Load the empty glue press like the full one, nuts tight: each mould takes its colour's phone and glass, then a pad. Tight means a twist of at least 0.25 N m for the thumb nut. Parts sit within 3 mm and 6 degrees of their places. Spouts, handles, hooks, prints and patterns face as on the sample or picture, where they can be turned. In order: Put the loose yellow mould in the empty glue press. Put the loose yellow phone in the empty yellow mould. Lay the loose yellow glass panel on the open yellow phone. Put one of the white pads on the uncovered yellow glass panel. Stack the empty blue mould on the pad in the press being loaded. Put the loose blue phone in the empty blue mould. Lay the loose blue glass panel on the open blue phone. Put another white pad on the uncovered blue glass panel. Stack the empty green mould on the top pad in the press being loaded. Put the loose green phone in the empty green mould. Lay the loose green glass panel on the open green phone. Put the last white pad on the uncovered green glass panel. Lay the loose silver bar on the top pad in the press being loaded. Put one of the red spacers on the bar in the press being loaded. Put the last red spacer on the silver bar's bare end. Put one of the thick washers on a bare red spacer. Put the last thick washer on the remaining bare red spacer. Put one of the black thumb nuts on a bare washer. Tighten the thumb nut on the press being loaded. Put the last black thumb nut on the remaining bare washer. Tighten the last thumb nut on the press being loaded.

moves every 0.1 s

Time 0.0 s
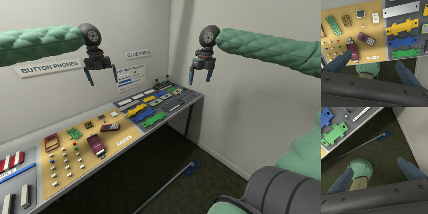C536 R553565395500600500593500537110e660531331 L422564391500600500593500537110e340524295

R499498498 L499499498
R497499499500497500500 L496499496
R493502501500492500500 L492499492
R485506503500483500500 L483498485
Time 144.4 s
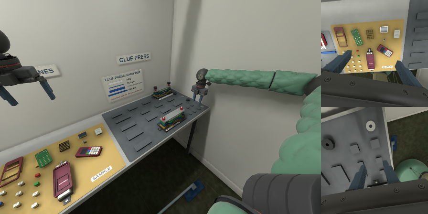C536 R572622432500600499562499421042e657547340 L369563345500600500593500538110e309534237

R539519523
R535516520501499500500
R528513515500499499500
R518509510
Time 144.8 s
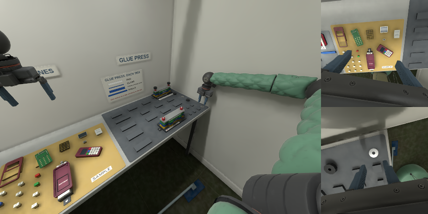C536 R587630441499600500563500423042e658550338 L369564345500600500593500537110e309534237

R509504505
R503501501
hold
hold
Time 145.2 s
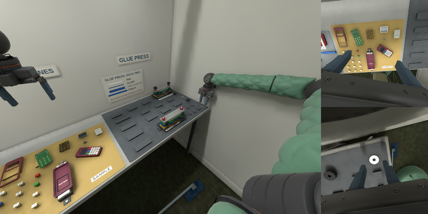C536 R590632443500600500563500423042e658550339 L369564345500600500593500538110e309534237

R500503499
R500509500
R500513500e494507508
R500513499
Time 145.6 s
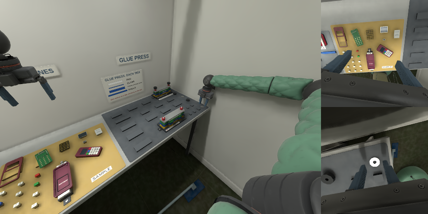C536 R590636443500600500563500423042e657551339 L369564345500600500593500538110e309534237

R500512498
R500507499
R499504499
R499502499
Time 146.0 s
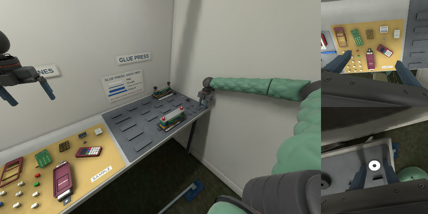C536 R590640443500600500563500423042e657553340 L369563345500600500593500538110e309534237

R499501499
R500500499
hold
R500499499500500500480
hold
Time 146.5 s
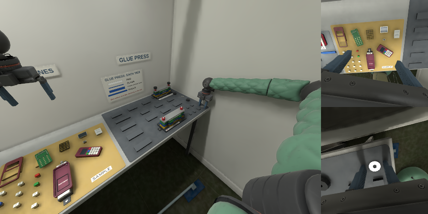C536 R590641443500600500563500423042e657553340 L369564345500600500593500538110e309534237

hold
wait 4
R500498498
hold
hold
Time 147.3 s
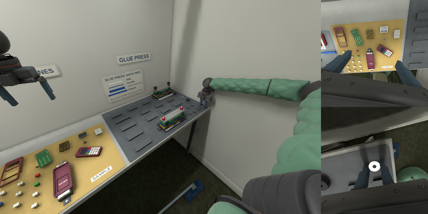C536 R590641443500600500563500423027e657553340 L369564345500600500593500537110e309534237

hold
R500489499
R499478499
R498464498
R495455495
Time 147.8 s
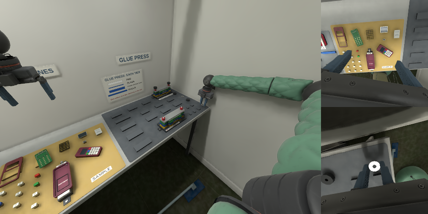C536 R590634443500600500563500423027e658552339 L369564345500600500593500538110e309534237

R482456486e499490500
R468465477500499500500e496490504
R458474471e493491508
R455480469500499500500e492492509
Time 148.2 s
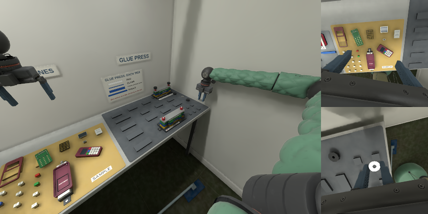C536 R578619435500600500564500423027e659549338 L369564345500600500593500538110e309534237

R455483467500499500500e490492511
R454483466e489491512
R455483467499499500500
R454483466
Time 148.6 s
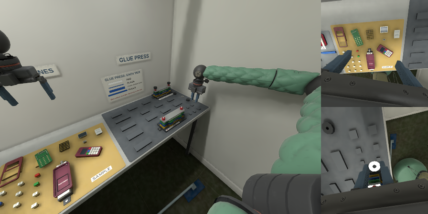C536 R559612422501600500565500424027e656546340 L369563345500600500593500537110e309534237

R455485467500499501500
R454487467500499501500e481488519
R454490467e478485521
R453493467500499500500
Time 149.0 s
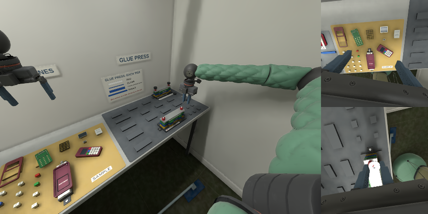C536 R541608409500600500566500425027e650542346 L370563345500600500593500538110e309534237

R453496466500498500500
R453498466
R453498465e466487527
R454498466499499501500e465485526
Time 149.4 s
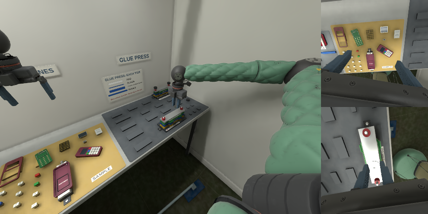C536 R521607395501600500567500426027e640537355 L370563345500600500593500538110e309534237

R457497469e464487525
R461498472500499500500e467488523
R471498479
R482499486
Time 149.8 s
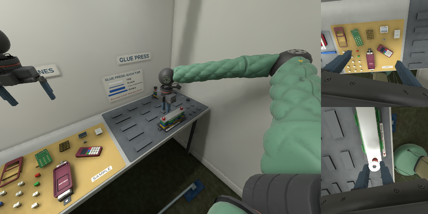C536 R505607384501600500568500427027e628531364 L370564345500600500593500538110e310534237

R493498493
R499499497
hold
hold
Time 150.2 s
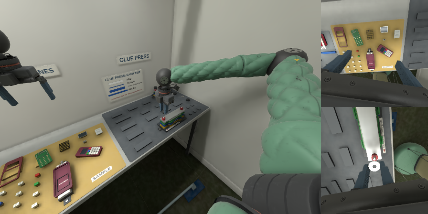C536 R503607383500600500568500427027e626531365 L370563345500600500593500538110e309534237

hold
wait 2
R502499499
hold
hold
